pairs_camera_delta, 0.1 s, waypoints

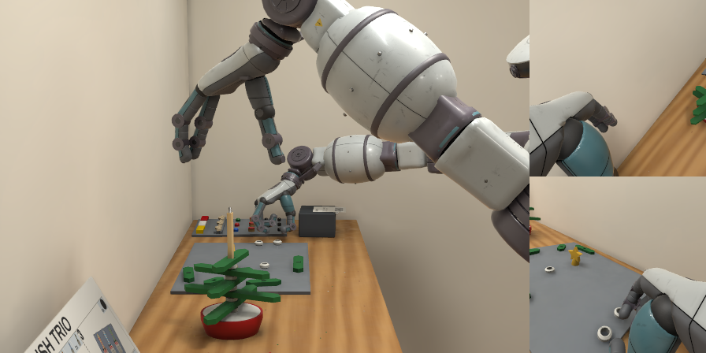R 30 166 2325, 6 97 -23, -93 -3 -36, 19, tips 24 31 133, 25 85 136, 8 54 93. L -49 -38 1212, 1 99 17, 92 6 -39, 119, tips 21 14 152, 30 -130 154, 6 -130 154. Base. Camera 585, -1 -99 -17

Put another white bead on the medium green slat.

R: position x=+0 y=+0 z=+0 rotation rx=+0.1 ry=+0.0 rz=+0.0 grip=-1 thumb thumb_x=+0 thumb_y=+0 thumb_z=+0 index index_x=+0 index_y=+0 index_z=+0 middle middle_x=+0 middle_y=+0 middle_z=+0 | L: position x=+0 y=+0 z=+0 | base forward=+0 left=+0 turn_left=+0.0
